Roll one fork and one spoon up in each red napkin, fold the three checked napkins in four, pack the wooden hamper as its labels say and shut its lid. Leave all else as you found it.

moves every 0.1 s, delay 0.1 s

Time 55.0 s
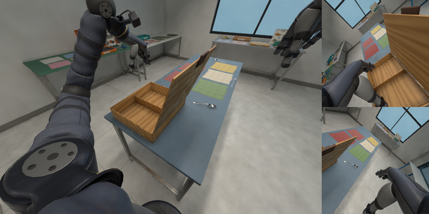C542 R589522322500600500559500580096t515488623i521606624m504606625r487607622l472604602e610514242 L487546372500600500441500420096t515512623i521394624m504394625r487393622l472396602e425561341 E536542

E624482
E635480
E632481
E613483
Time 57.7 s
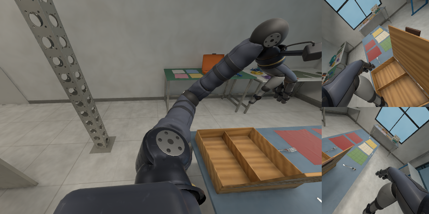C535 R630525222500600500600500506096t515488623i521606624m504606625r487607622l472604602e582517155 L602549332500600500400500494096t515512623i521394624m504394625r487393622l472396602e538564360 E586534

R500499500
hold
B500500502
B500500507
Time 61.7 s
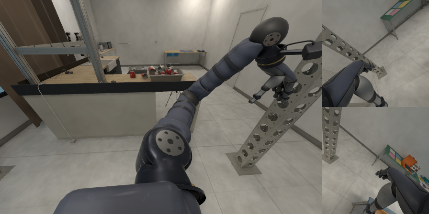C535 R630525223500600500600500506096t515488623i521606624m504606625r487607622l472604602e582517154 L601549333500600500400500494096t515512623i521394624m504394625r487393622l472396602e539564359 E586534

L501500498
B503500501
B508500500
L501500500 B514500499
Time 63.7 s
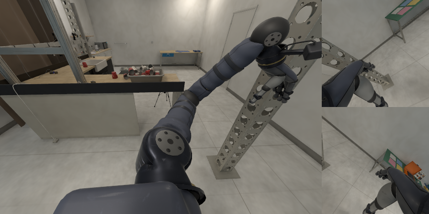C535 R630525223500600500600500506096t515488623i521606624m504606625r487607622l472604602e582517155 L602549332500600500400500494096t515512623i521394624m504394625r487393622l472396602e538564360 E586534

B573500499
B572500499
B571500499
B570500500
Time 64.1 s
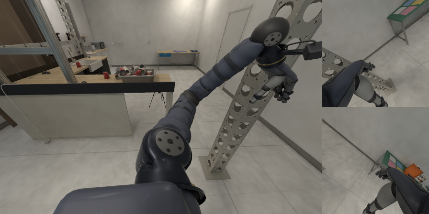C535 R630525223500600500600500506096t515488623i521606624m504606625r487607622l472604602e582517155 L602549332500600500400500494096t515512623i521394624m504394625r487393622l472396602e538564360 E586534

B568500500
B564500500
B561500499
B558500499
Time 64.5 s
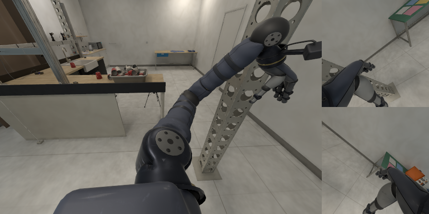C535 R630525223500600500600500506096t515488623i521606624m504606625r487607622l472604602e581517155 L601549332500600500400500494096t515512623i521394624m504394625r487393622l472396602e538564360 E586534

R498499499 B554500500
B549500500
B544500500
B539500500
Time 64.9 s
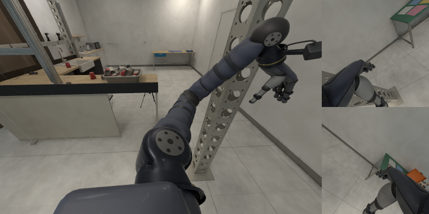C535 R630525222500600500600500506096t515488623i521606624m504606625r487607622l472604602e579517154 L601549332500600500400500494096t515512623i521394624m504394625r487393622l472396602e535564360 E586534

B534500500
B528500500
B522500500
B516500500
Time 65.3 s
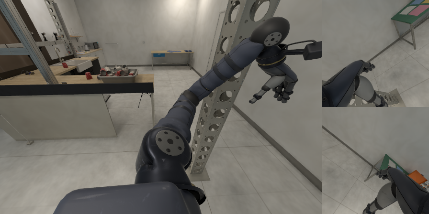C535 R630525222500600500600500506096t515488623i521606624m504606625r487607622l472604602e581517155 L601549332500600500400500494096t515512623i521394624m504394625r487393622l472396602e538564360 E586534

B510500500
B504500499
B503500496
B506500490
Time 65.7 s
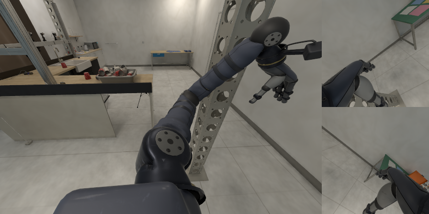C535 R630525222500600500600500506096t515488623i521606624m504606625r487607622l472604602e582517155 L602549332500600500400500494096t515512623i521394624m504394625r487393622l472396602e538564360 E586534

B512500483
L504501499 B517499476
B522499469
R504501498 L504501498 B526499464
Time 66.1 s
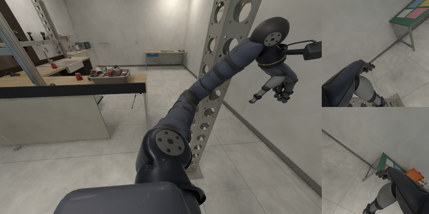C535 R630524222500600500600500506096t515488623i521606624m504606625r487607622l472604602e582517155 L602549332500600500400500494096t515512623i521394624m504394625r487393622l472396602e536564360 E586534

R501500498 B530499458
B535498451
R500500498 B539498445
L503500498 B543498441
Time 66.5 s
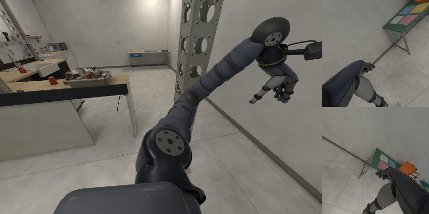C535 R630524222500600500600500506096t515488623i521606624m504606625r487607622l472604602e583517154 L602549332500600500400500494096t515512623i521394624m504394625r487393622l472396602e539564359 E586534

B546497436
B549497430
B552496427
L500499497 B554496424
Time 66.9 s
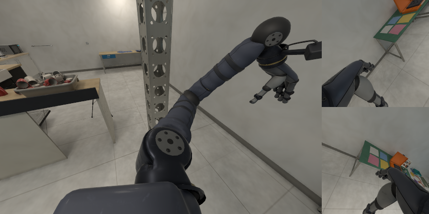C535 R630525222500600500600500506096t515488623i521606624m504606625r487607622l472604602e581517156 L602549332500600500400500494096t515512623i521394624m504394625r487393622l472396602e533564360 E586534

R500500497 B556496421
B558495420
B559495417
B560495417
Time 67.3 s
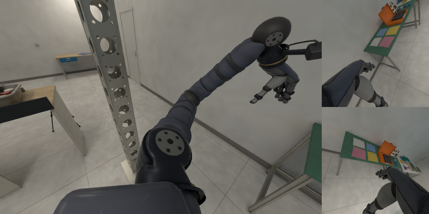C535 R630525222500600500600500506096t515488623i521606624m504606625r487607622l472604602e581517156 L602549332500600500400500494096t515512623i521394624m504394625r487393622l472396602e532564360 E586534

B560495417
B560495416
B560495417
B559495418
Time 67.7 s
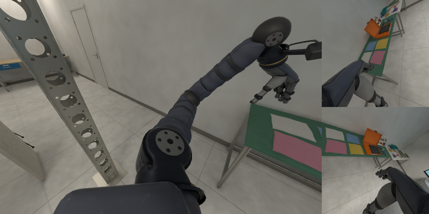C535 R630525222500600500600500506096t515488623i521606624m504606625r487607622l472604602e581517156 L602549332500600500400500494096t515512623i521394624m504394625r487393622l472396602e532564360 E586534

B557495419
B556495422
B554495426
B551496429
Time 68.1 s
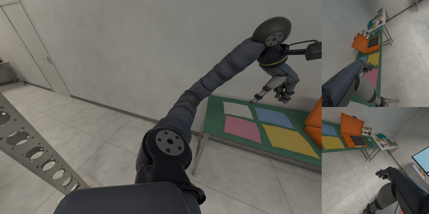C535 R630525222500600500600500506096t515488623i521606624m504606625r487607622l472604602e582517154 L602549332500600500400500494096t515512623i521394624m504394625r487393622l472396602e539564359 E586534

B548496434
L498499500 B546496438
R498499500 B542497442
B538497449
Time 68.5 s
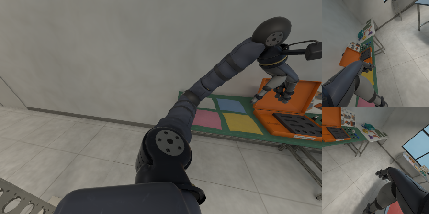C535 R630525222500600500600500506096t515488623i521606624m504606625r487607622l472604602e581517156 L602549332500600500400500494096t515512623i521394624m504394625r487393622l472396602e533564360 E586534

B534498455
L497499500 B530498461
B526498468
R497499501 L497499500 B521499475
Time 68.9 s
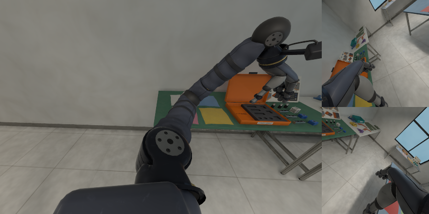C535 R630525222500600500600500506096t515488623i521606624m504606625r487607622l472604602e581517154 L602549332500600500400500494096t515512623i521394624m504394625r487393622l472396602e538564360 E586534

B516499482
L497499501 B511499487
L496499502 B506499492
R498499501 B505499497
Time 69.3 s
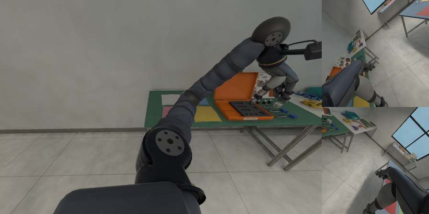C535 R630525222500600500600500506096t515488623i521606624m504606625r487607622l472604602e581517155 L602549332500600500400500494096t515512623i521394624m504394625r487393622l472396602e538564360 E586534

B513499498
B527499499
B541499504
B549500508
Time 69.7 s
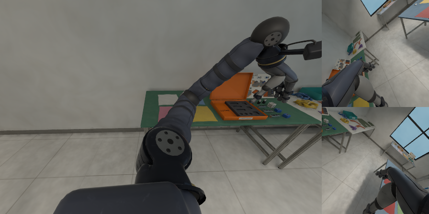C535 R630524222501600500600499506096t515488623i521606624m504606625r487607622l472604602e583517155 L602548332501600500400501494096t515512623i521394624m504394625r487393622l472396602e539564360 E586534

B551500509
B545501509
B533501508
B517501507
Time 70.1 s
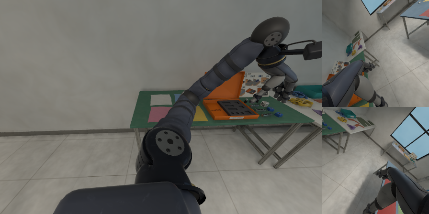C535 R630526222499600500600501506096t515488623i521606624m504606625r487607622l472604602e578517154 L601550332499600500400499494096t515512623i521394624m504394625r487393622l472396602e535564359 E586534

hold
hold
hold
hold
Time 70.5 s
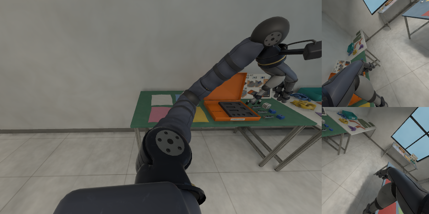C535 R630525222500600500600500506096t515488623i521606624m504606625r487607622l472604602e583517155 L602549332500600500400500494096t515512623i521394624m504394625r487393622l472396602e539564360 E586534

hold
hold
hold
hold
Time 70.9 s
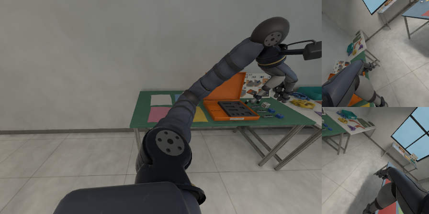C535 R630525222500600500600500506096t515488623i521606624m504606625r487607622l472604602e581517155 L601549332500600500400500494096t515512623i521394624m504394625r487393622l472396602e538564360 E586534

hold
B500500500
E494500
E478501
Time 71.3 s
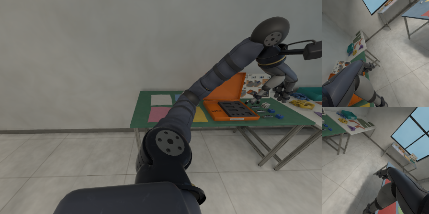C535 R630525222500600500600500506096t515488623i521606624m504606625r487607622l472604602e582517155 L602549332500600500400500494096t515512623i521394624m504394625r487393622l472396602e539564360 E586534

E455503
E428504
E403506
E380507
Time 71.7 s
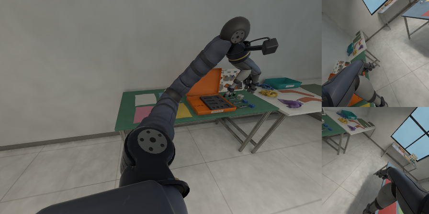C535 R629525242500600500598500522096t515488623i521606624m504606625r487607622l472604602e592517168 L584548346500600500402500478096t515512623i521394624m504394625r487393622l472396602e518563364 E577535

E359509
E343510
E331511
E323511
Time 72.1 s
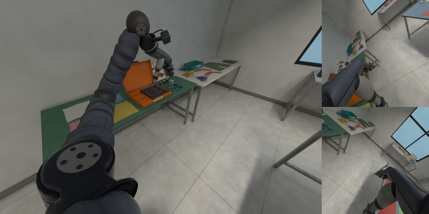C538 R595524316500600500564500577096t515488623i521606624m504606625r487607622l472604602e611516235 L495548372500600500436500423096t515512623i521394624m504394625r487393622l472396602e432563344 E539537

E321511
E323511
E330511
E341510
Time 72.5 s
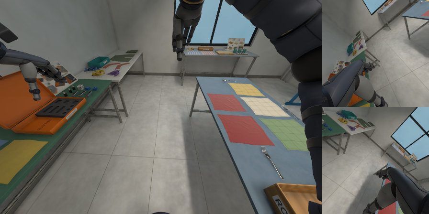C540 R520523354500600500502500600096t515488623i521606624m504606625r487607622l472604602e583515301 L408547336500600500498500400096t515512623i521394624m504394625r487393622l472396602e375562275 E501540

E357509
E378508
E401506
E427504
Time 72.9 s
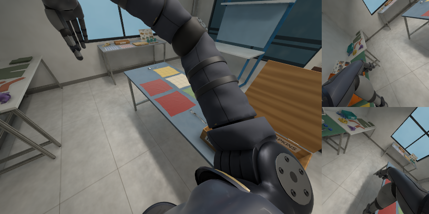C543 R435522336500600500437500578096t515488623i521606624m504606625r487607622l472604602e518514336 L362546249500600500563500422096t515512623i521394624m504394625r487393622l472396602e376561182 E460542

E454503
hold
hold
hold
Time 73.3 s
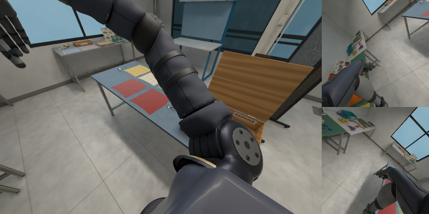C543 R415522320500600500423500563096t515488623i521606624m504606625r487607622l472604602e496514337 L361546220500600500577500437096t515512623i521394624m504394625r487393622l472396602e388560157 E449543

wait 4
R500501499499500500500
R498503497497499501500
R495507493494499502500
R492512488490498503500e499509505
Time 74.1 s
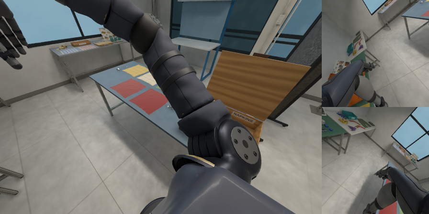C543 R414522319499600498422501562096t515488623i521606624m504606625r487607622l472604602e495514337 L361546219500600500578500437096t515512623i521394624m504394625r487393622l472396602e389560156 E448543

R490516482485498504500e499512507
R489519477480498504500e498517508
R489519471475498504500e498521509
R489519466469499504500e498525511
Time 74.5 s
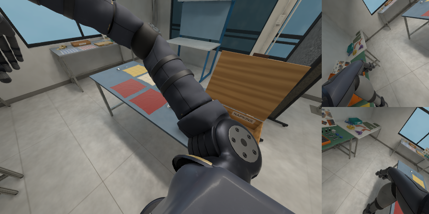C543 R409529310494597477420509559096t515488623i521606624m504606625r487607622l472604602e494520340 L361546219500600500578500437096t515512623i521394624m504394625r487393622l472396602e389560156 E448543

R491516462464500503500e499529512
R494511461459501502500e501533513
R497505460454503499500e503537513
R500498462449505496500e503540512
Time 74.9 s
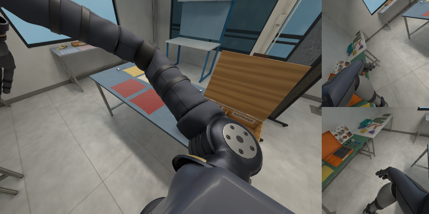C543 R405534293490573432419533548096t515488623i521606624m504606625r487607622l472604602e494531345 L361546219500600500578500437096t515512623i521394624m504394625r487393622l472396602e389560156 E448543

R502490468445507492500e505543511
R503482478441508487500e509545510
R503477492438508482500e511546508
R502476507435507478500e513548506
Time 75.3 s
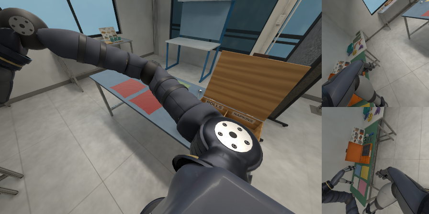C543 R405530279486515402426564520096t515488623i521606624m504606625r487607622l472604602e496549349 L361546219500600500578500437096t515512623i521394624m504394625r487393622l472396602e389561157 E448543

R500479522433507474500e516549504
R497487537431506470500e520550502
R494499550430505467500
R492515560429503465500
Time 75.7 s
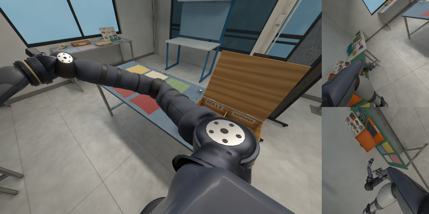C543 R404517284466436431450574456096t515488623i521606624m504606625r487607622l472604602e503569351 L361546219500600500578500437096t515512623i521394624m504394625r487393622l472396602e389560156 E448543

R492532564429502464500
R494550563429502464500
R498566557429502464500
R503580548430502465500
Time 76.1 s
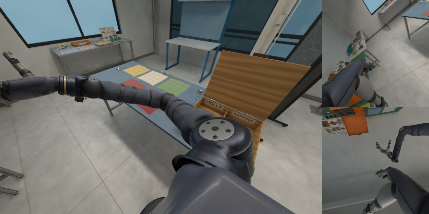C543 R399529316422441520472504404096t515488623i521606624m504606625r487607622l472604602e515587349 L361545219500600500578500437096t515512623i521394624m504394625r487393622l472396602e389560156 E448543

R511589537432503466500
R521589530438507469500
R532578531449513473500e539517491
R541566533459517477500e540506496
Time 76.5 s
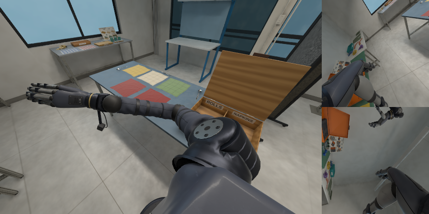C543 R404568335414522546451437440096t515488623i521606624m504606625r487607622l472604602e529601344 L361545219500600500578500437096t515512623i521394624m504394625r487393622l472396602e389560156 E448543

R546556532464520480500e539502497
R547550527468521482500e535500497
R547543521472521484500e532497497
R546538515475521485500e529495497
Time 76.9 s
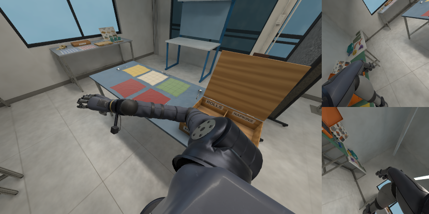C543 R420593346437566541425435489096t515488623i521606624m504606625r487607622l472604602e546602342 L361545219500600500578500437096t515512623i521394624m504394625r487393622l472396602e388560156 E448543

R544532511479520487500e525494497
R541527509482518489500e522494498
R538522507485516490500e519494498
R533518504488515491500e515494499
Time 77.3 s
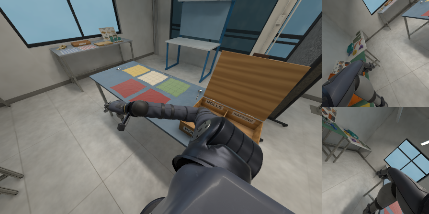C543 R443611352464590526418457537096t515488623i521606624m504606625r487607622l472604602e558600341 L361546219500600500578500437096t515512623i521394624m504394625r487393622l472396602e389560156 E448543

R527514503491513493500
R521510502494510495500
R515506501496507496500
R509503500497504497500
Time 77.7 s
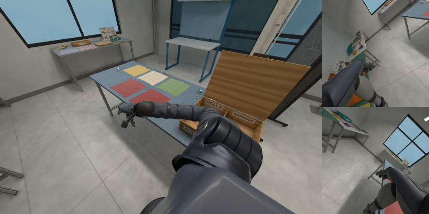C543 R455618353477596518423471556096t515488623i521606624m504606625r487607622l472604602e564598340 L361545219500600500578500437096t515512623i521394624m504394625r487393622l472396602e389560156 E448543

R504501501
hold
hold
hold
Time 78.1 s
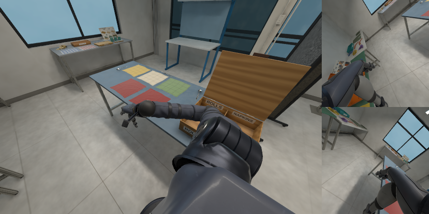C543 R459619353481597515425475561096t515488623i521606624m504606625r487607622l472604602e565597340 L361545219500600500578500437096t515512623i521394624m504394625r487393622l472396602e389560156 E448543

L500500500
L499503502
L496509505500498501500
L493517510500497501500
L491525514500496502500
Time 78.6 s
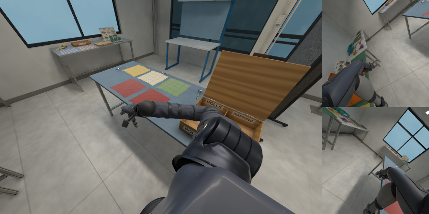C543 R459619353481597515425475561096t515488623i521606624m504606625r487607622l472604602e565597340 L359548221499600500579501439096t515512623i521394624m504394625r487393622l472396602e389561156 E448543

L489533517500495503500
L489540519500495504500e503520502
L491547521500496505500e505525501
L494552522500496505500e507526498
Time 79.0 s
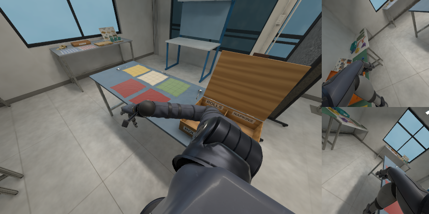C543 R459619353481597515425475561096t515488623i521606624m504606625r487607622l472604602e565597340 L355563228495600500583504444096t515512623i521394624m504394625r487393622l472396602e390568156 E448543

L498554521501497506500e510526495
L503556521502499506500e512527493
L509555520503501506500e514526492
L514553518503503505500e515525492
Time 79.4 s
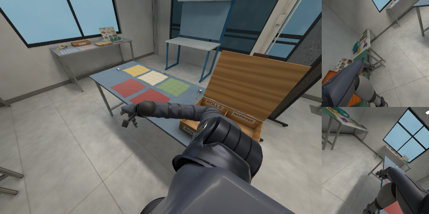C543 R459619353481597515425475561096t515488623i521606624m504606625r487607622l472604602e565597340 L354587238487599501584512447096t515512623i521394624m504394625r487393622l472396602e394579155 E448543

L519550516504504504500e517523490
L523546514505504503500e517521489
L526539511505505503500e517518489
L526532509504505502500
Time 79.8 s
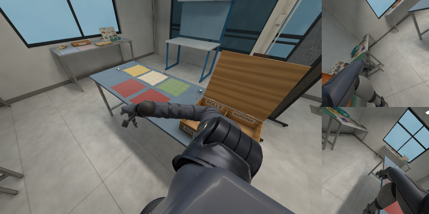C543 R459619353481597515425475561096t515488623i521606624m504606625r487607622l472604602e565597340 L363608244481598508580520443096t515512623i521394624m504394625r487393622l472396602e400589150 E448543

L523526508504504501500
L519520506504504500500
L515513503503503500500
L509507501
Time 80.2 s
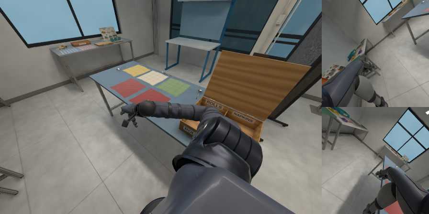C543 R459619353481597515425475561096t515488623i521606624m504606625r487607622l472604602e565597340 L372618247480597515576525439096t515512623i521394624m504394625r487393622l472396602e406595147 E448543

hold
hold
hold
B502500500
L500500500 B508500500
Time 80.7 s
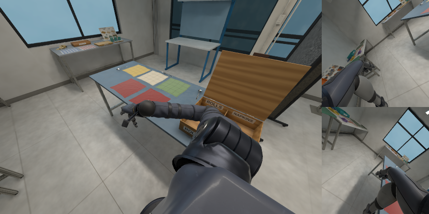C543 R459619353481597515425475561096t515488623i521606624m504606625r487607622l472604602e565597340 L374619248480597516575525439096t515512623i521394624m504394625r487393622l472396602e408595146 E448543

B516500500
B525500500
B534500500
B542500501
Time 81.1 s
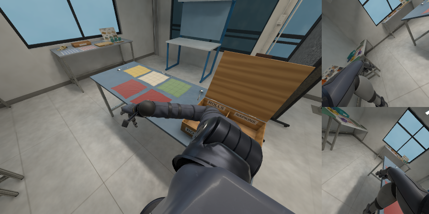C543 R458619353480597516425475561096t515488623i521606624m504606625r487607622l472604602e563597342 L373619248480597516575525439096t515512623i521394624m504394625r487393622l472396602e405596148 E448543

B549500501
B555500501
B560500500
B565500500
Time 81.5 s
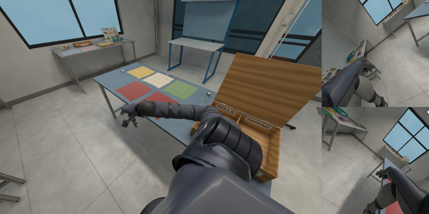C543 R458619353481597515425475561096t515488623i521606624m504606625r487607622l472604602e564597340 L373619248480597516575525439096t515512623i521394624m504394625r487393622l472396602e407596146 E448543

B568500500
B570500501
B571500501
B571500501
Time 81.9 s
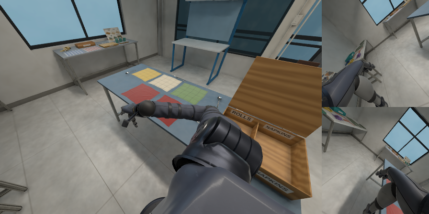C543 R459619353481597515425475561096t515488623i521606624m504606625r487607622l472604602e562597342 L374619248480597515575525439096t515512623i521394624m504394625r487393622l472396602e405596148 E448543

B569500500
B567500500
B564500500
B559500500
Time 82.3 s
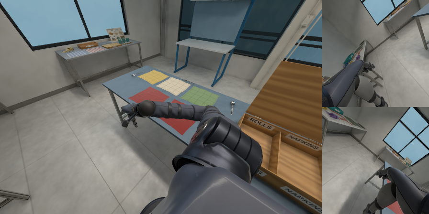C543 R459619353481597515425475561096t515488623i521606624m504606625r487607622l472604602e565597340 L374619248481597515575525439096t515512623i521394624m504394625r487393622l472396602e408596146 E448543

B553500500
B547500501
B540500501
B532500500
